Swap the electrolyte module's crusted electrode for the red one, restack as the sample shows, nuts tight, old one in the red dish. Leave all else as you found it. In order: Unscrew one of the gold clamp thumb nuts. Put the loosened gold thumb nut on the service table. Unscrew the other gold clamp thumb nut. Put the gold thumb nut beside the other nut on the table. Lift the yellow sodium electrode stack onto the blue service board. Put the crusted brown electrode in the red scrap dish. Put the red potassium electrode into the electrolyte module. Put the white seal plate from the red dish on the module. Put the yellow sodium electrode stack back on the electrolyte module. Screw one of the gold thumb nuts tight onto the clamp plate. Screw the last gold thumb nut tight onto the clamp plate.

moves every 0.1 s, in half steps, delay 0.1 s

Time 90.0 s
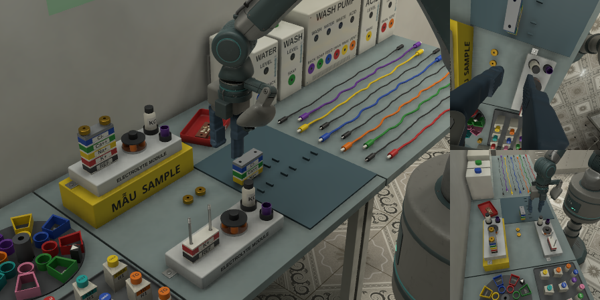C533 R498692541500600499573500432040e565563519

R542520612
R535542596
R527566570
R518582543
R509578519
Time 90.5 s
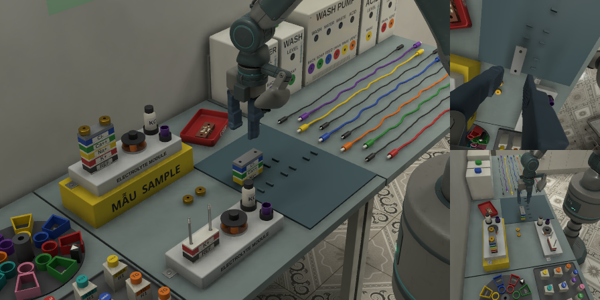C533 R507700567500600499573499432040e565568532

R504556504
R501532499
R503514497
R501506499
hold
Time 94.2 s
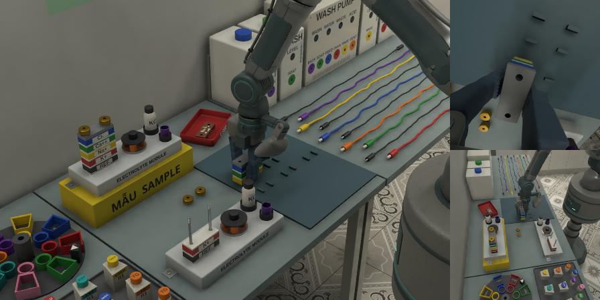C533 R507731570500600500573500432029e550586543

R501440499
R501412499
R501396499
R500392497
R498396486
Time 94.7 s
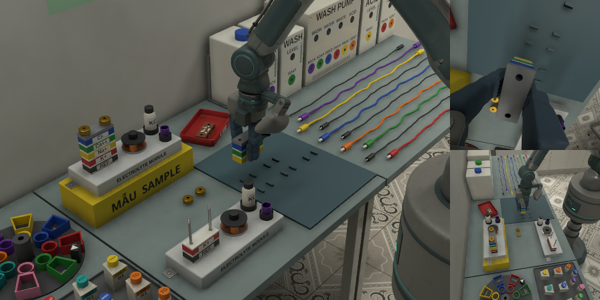C533 R507713570500600500573500432029e557576539

R493398466
R485414437
R477438412
R473466392500500500500
R470486383
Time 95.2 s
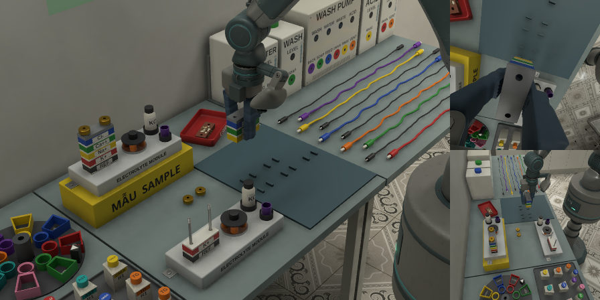C533 R503693557500600500573500432029e566565527

R469496379
R466498379
R462498380
R456498380
R450498379
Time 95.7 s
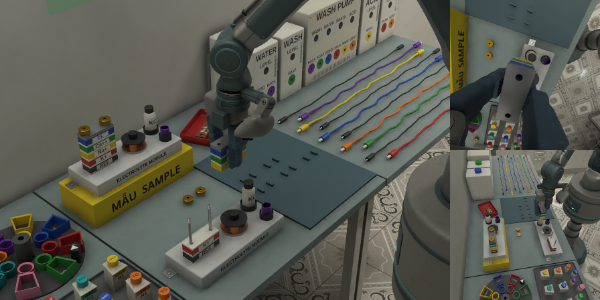C533 R495692527500600501573500432029e564563513

R447498379
R447500391
R454506406
R467514435
R483524467
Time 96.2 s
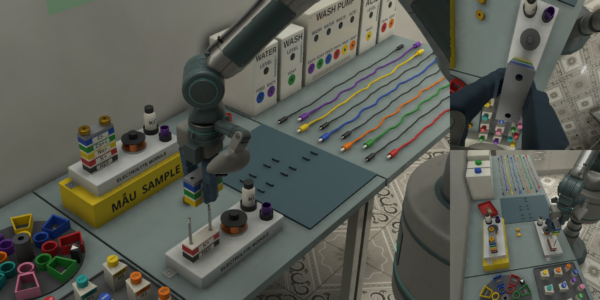C533 R482694500501600501573500432029e556567501

R495524491
R499514499
R501504499
hold
hold
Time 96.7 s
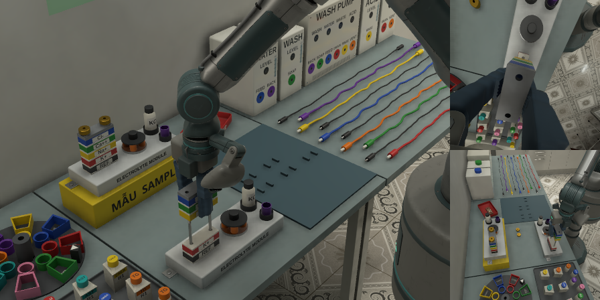C533 R480698497500600500573500432029e552570499

hold
hold
hold
R504496504
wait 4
R503498500
R504502502
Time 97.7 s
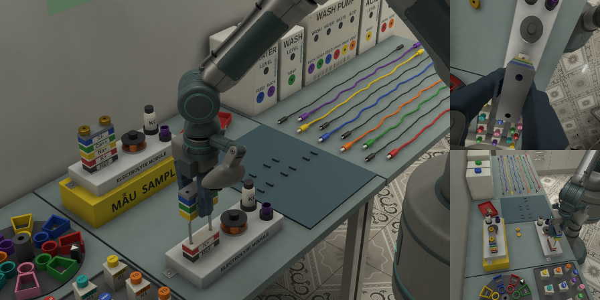C533 R481698497500600500573500432029e552570499

R504506502
R503506503
R503506500
R503506500
R503508500
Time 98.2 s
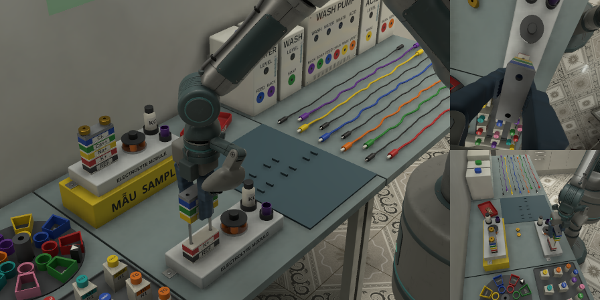C533 R481700497500600500573500432029e551571499

R503508503
R504508502
R503506500
R503504500
R503496500
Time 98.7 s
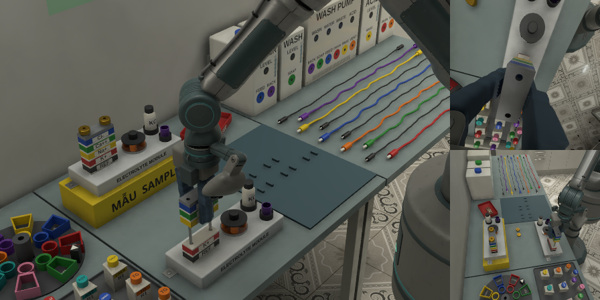C533 R481703497500600500573500432029e550572499

hold
hold
hold
hold
hold
hold
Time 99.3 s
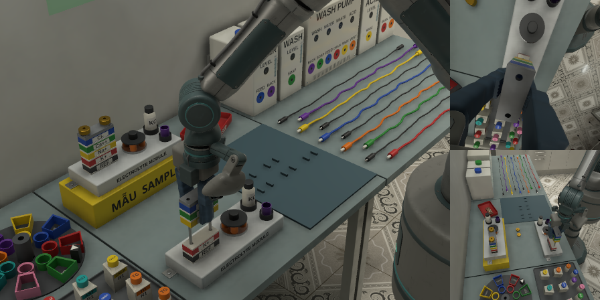C533 R481703497500600500573500432029e550572499

R503494500
R503496500
R503500500
R503504500
hold
hold
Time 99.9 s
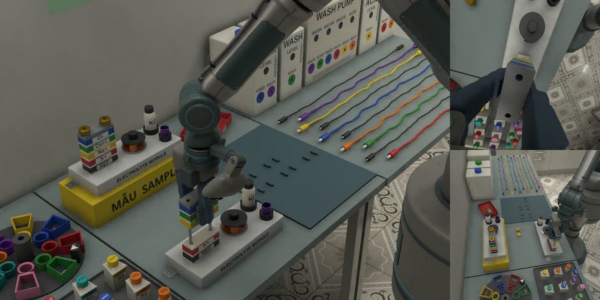C533 R481703497500600500573500432029e550572499

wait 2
R503496500
R504498499
R504502499
R504510502
R504516502
R504516502
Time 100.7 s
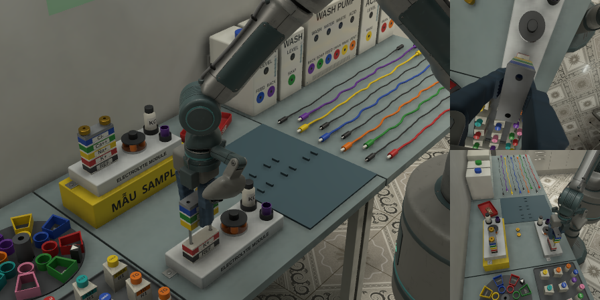C533 R481704497500600500573500431029e549573498

R503514500
R503516500
R503522500
R504524502
R504522502
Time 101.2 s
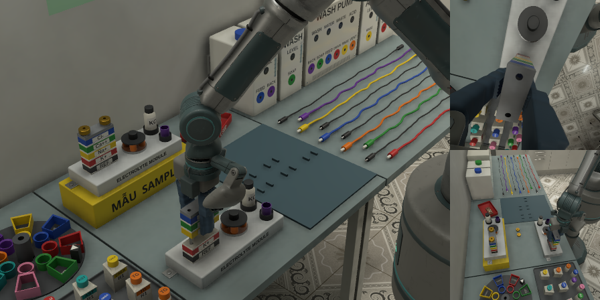C533 R481710497500600500573500432029e546575498

R503518500
R503516500
R503510500
R501504501
hold
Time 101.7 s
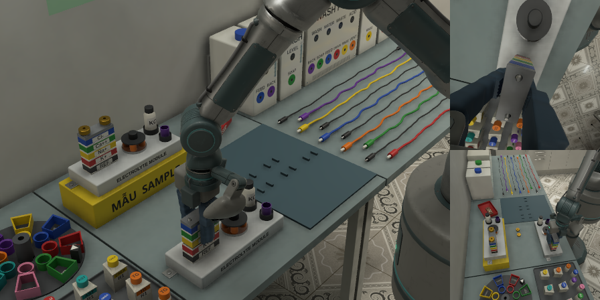C533 R481715497500600500573500432029e543578498

hold
hold
R503498503499500501510
R503498503499500501509
hold
R503496500
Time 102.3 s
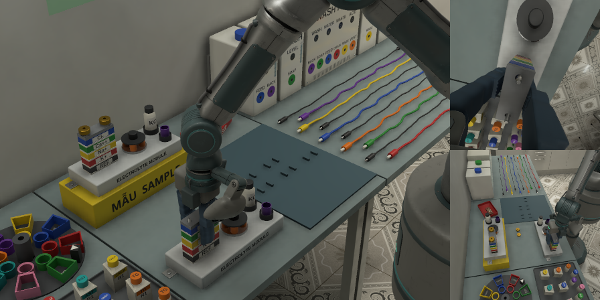C533 R481716497500600500573500432039e543578499

R504488499
R506474497
R506448497
R504416499
R499400517
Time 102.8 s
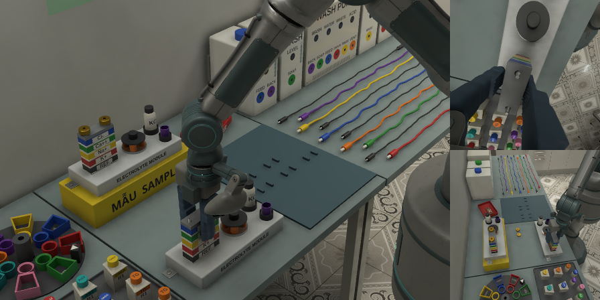C533 R481711497500600500573500432038e546576499

R496402545
R490428580
R483462608500500497500
R480486625
R479498632500500497500
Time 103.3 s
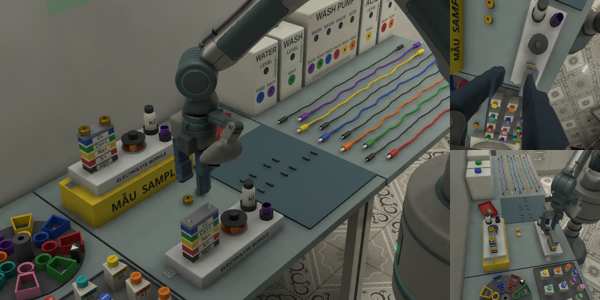C533 R479692510500600499573500432038e554569505

R480502631
R481514628
R484536611500500500500
R488562586
R493584554
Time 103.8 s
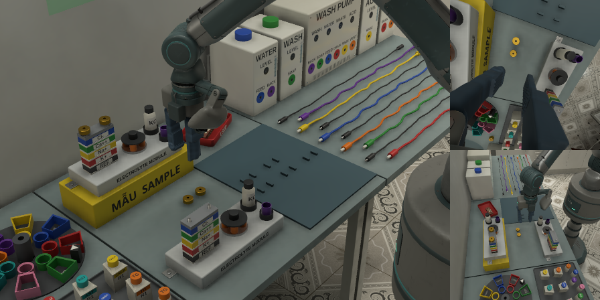C533 R473695542501600498573498432038e548576521

R497594525
R501596507
R503596500
R501582499
R501560499
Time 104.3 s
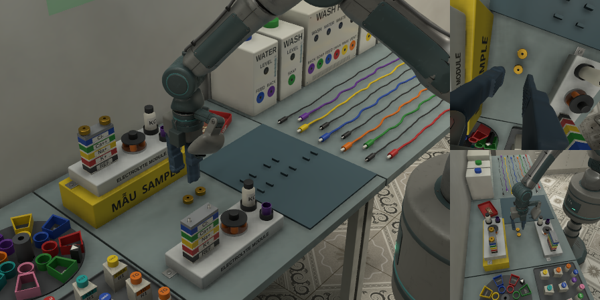C533 R472718549502600498573497432038e538590527

R501532499
R504516499
hold
R501500499
hold
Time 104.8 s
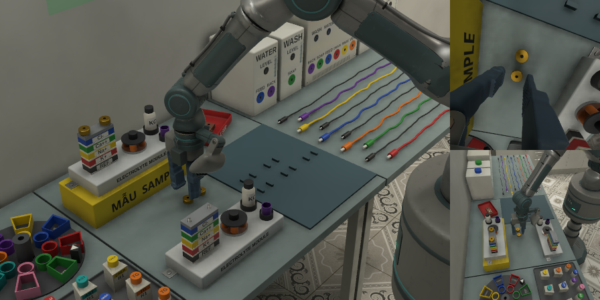C533 R472728549501600498573498432038e535595528

hold
hold
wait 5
R501512501
R500526503
R500532503
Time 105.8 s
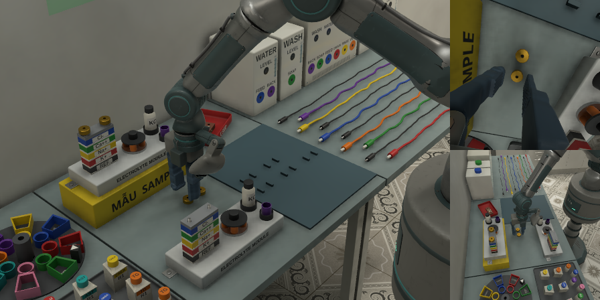C533 R472729549501600498573498432038e535595529

R497524503
R499512501
hold
hold
hold
R501496501500500500481
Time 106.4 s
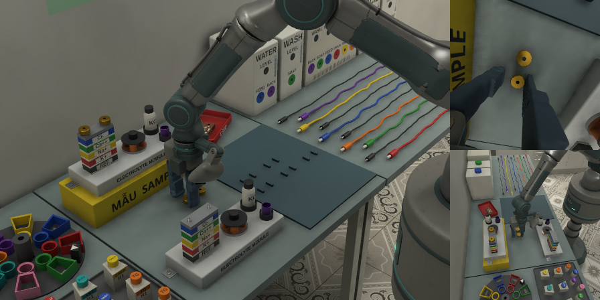C533 R471734550501600498573498432038e532600530

hold
R503498500
hold
hold
hold
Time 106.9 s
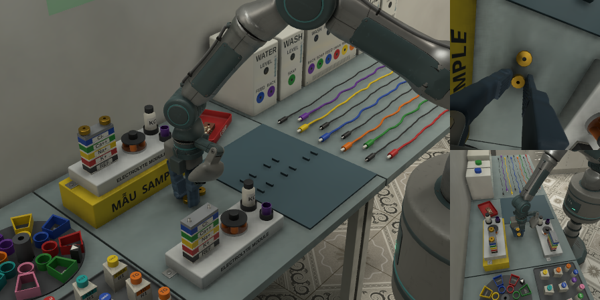C533 R471734550501600498573498432025e533600530

R501488499500500500494
R503470500
R501440501
R503412500
R501388499
R503374494
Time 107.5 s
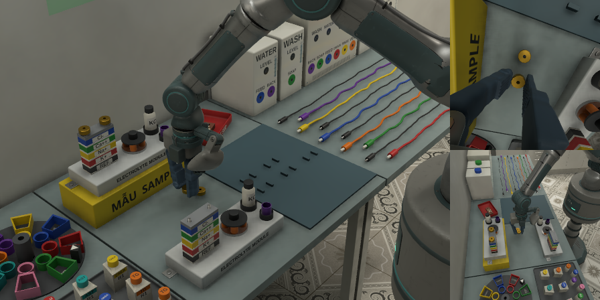C533 R471724550501600498573498432024e536593528

R503374477
R506382451
R508410418
R510444391
R512476373
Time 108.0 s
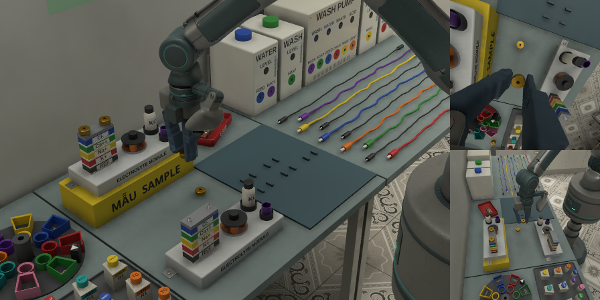C533 R472695541501600499573499432024e547577520

R512490367
R512496367
R511498369
R512502379
R510506397
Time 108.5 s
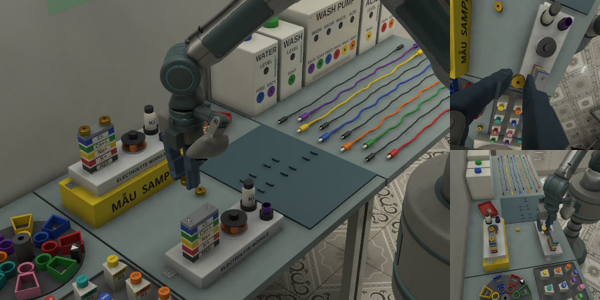C533 R474693509501600499573499432024e551571504

R509512428
R504520463
R502522487
R503516497
R504506499
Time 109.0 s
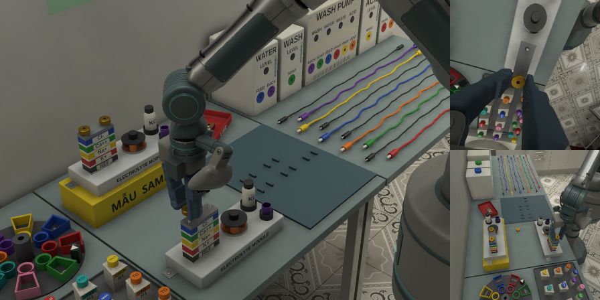C533 R475697492502600499573498432024e549573497

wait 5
R503496503
hold
hold
hold
R504498502
R504500502
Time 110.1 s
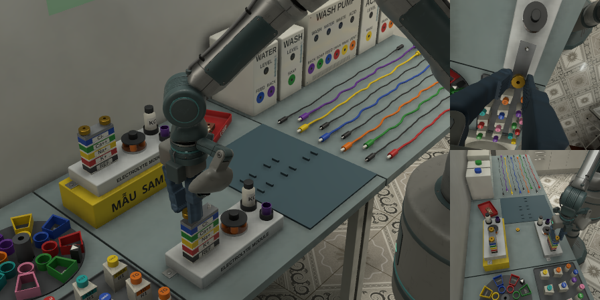C533 R476698492502600499573498432024e549573497

R501504501
R501506501
R503508500
R504508502
R503496500
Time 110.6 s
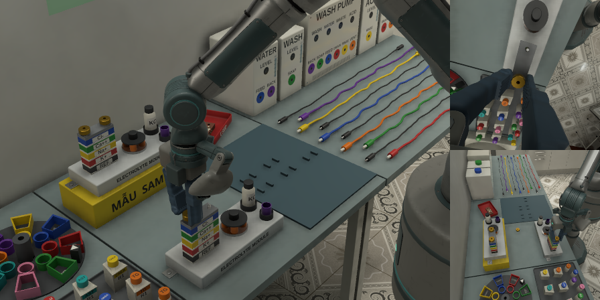C533 R476700492502600499573498432025e548573497

hold
hold
hold
hold
hold
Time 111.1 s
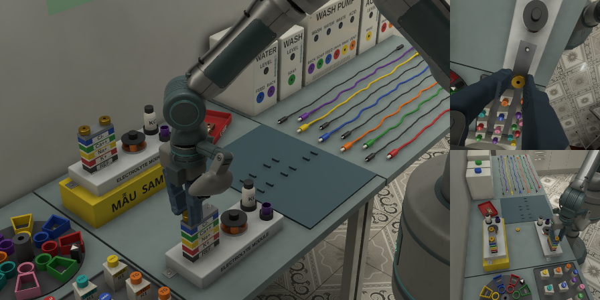C533 R476699492502600499573498432024e548573497

R504496502
R504494502
hold
R504498502
R504504502
R503508503
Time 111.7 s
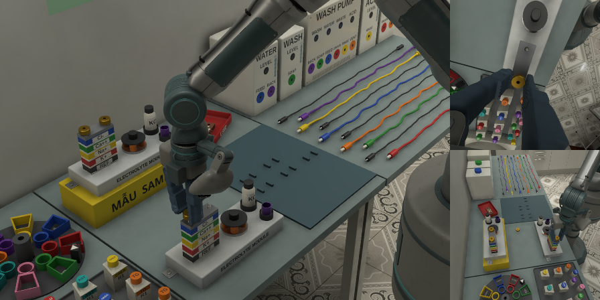C533 R476699492501600499573498432024e549573497

R501506501
R503496500
hold
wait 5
R503494503
R503492503
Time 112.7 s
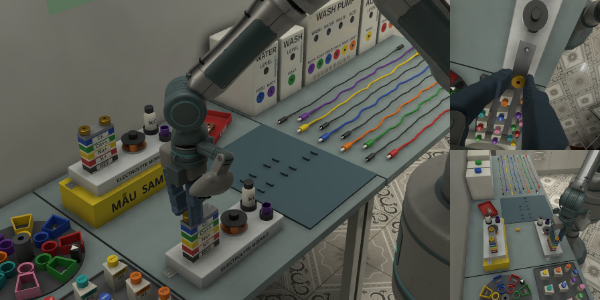C533 R476700492502600499573498432024e548573497

R503494503
R503500503
R501506501
R503496500
hold
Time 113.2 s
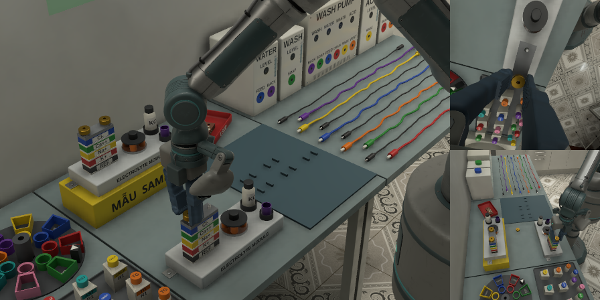C533 R476700493502600499573498432024e548574497

hold
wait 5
R503496500
R501498499
R501502499
R503506500
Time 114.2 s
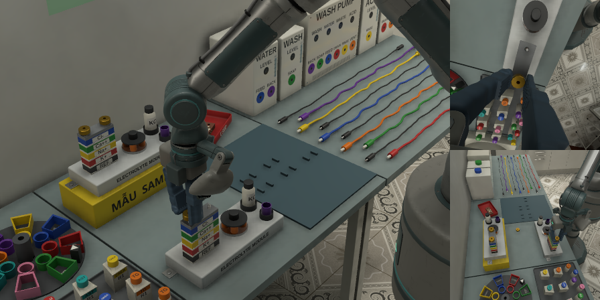C533 R476699492502600499573498432024e549573497

R501508501
R503496500
hold
hold
R503498500
hold
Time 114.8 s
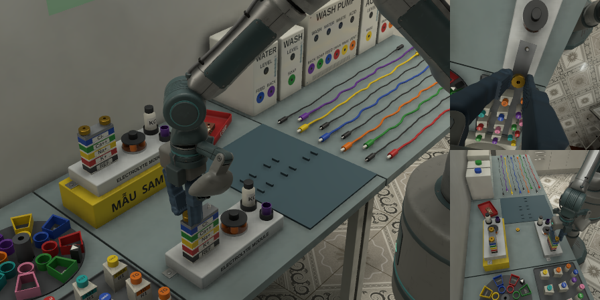C533 R476700492502600499573498432024e548574497

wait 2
R503494503
R504492504
R504494504
R503502503
R503506503
R501508504
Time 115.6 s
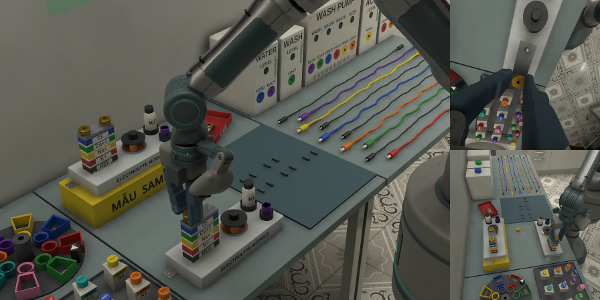C533 R476699492502600498573498432024e548573497

R503496503
hold
hold
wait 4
R504494502
R506492500
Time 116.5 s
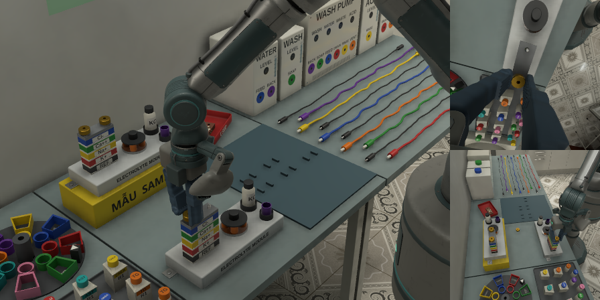C533 R476699492502600498573498432024e548573497

R506496500
R504502502
R503508500
R503496500
hold
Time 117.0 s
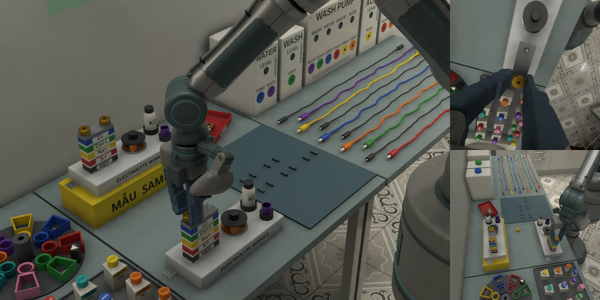C533 R476699493501600499573498432024e548573497

hold
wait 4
R503494500
R501494499
R501498499
R501502499
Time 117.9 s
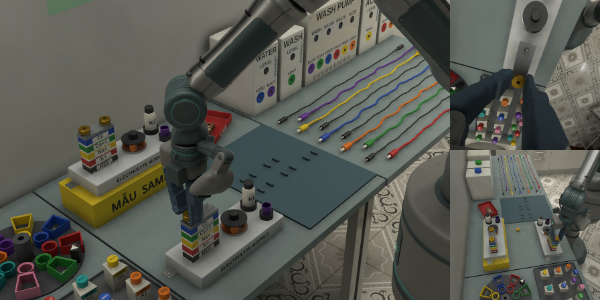C533 R476699492502600499573498432024e549573497

R503506500
R503498500
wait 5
R503496500
R503494503
hold
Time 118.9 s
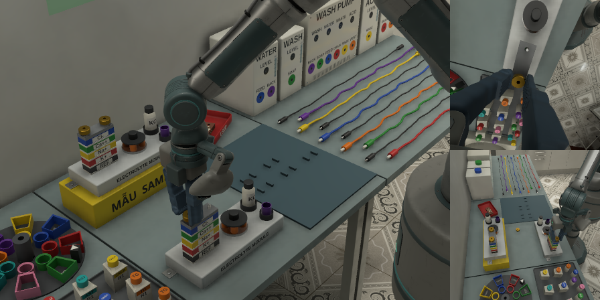C533 R476699492502600499573498432024e548573497

R503498503
R503502503
R503506503
R503496500
R501496501
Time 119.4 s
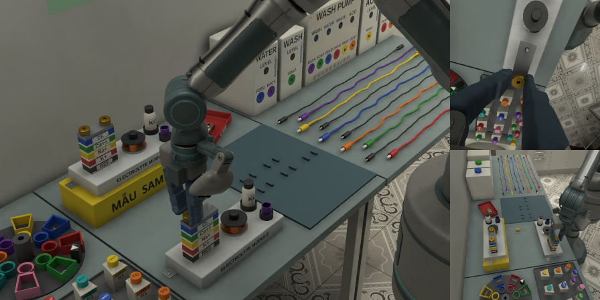C533 R476699493501600499573498432024e548573497

hold
R503498503
hold
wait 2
R503494503
R504494504
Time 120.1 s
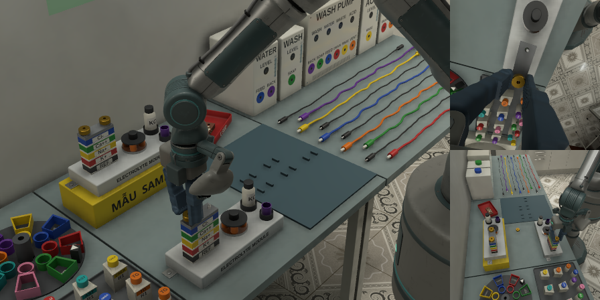C533 R476699493502600498573498432024e548573497

R504496504
R506502503
R506506503
R503496500500500500500
R504496502
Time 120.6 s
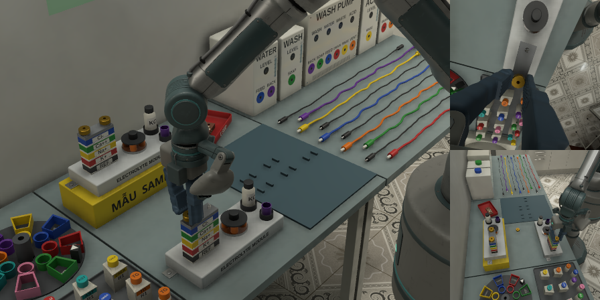C533 R476699493501600498573498432023e549573497

hold
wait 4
R503494503
R501494501
R501496501
R501502501
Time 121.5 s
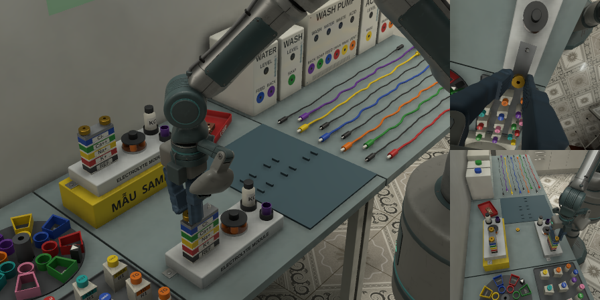C533 R476699493501600498573498432023e549573497

R501506501
R501508501
R501498501
hold
hold
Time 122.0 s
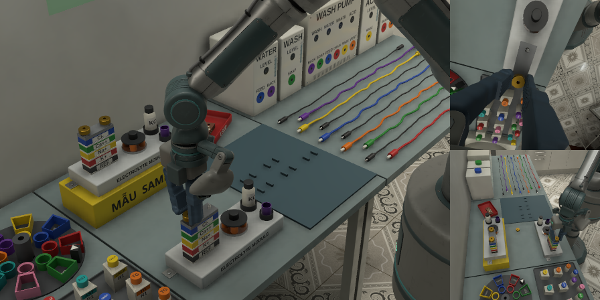C533 R476699493501600498573498432023e548574497

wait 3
R503498500501502501510
R504498499501502501505
R504500499500500500500
R501502499
hold
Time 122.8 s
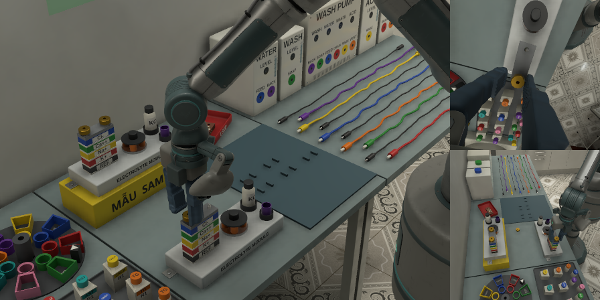C533 R476700492501600499573498431033e548573497

hold
hold
hold
hold
hold
R504498502500500500491
